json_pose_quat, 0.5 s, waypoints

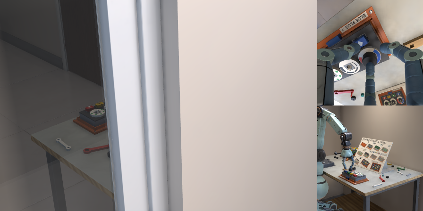R 106 -276 87, 0 0 -100, 87 49 0, 40, tips 0 -28 146, 24 14 146, -24 14 147. Base. Camera 1582 -1351 905, -69 58 -44, 66 75 -4
{"arm": {"position": [0.106, -0.276, 0.087], "rotation": [0.001, -0.506, -0.863, 0.000], "gripper": 0.040, "thumb": [0.000, -0.028, 0.146], "index": [0.024, 0.014, 0.146], "middle": [-0.024, 0.014, 0.147]}, "base": [0.000, 0.000, 0.000]}

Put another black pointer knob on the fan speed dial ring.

{"arm": {"position": [0.148, -0.250, 0.100], "rotation": [0.001, -0.495, -0.869, -0.003], "gripper": 0.046, "thumb": [0.000, -0.031, 0.146], "index": [0.026, 0.016, 0.146], "middle": [-0.027, 0.016, 0.146]}}
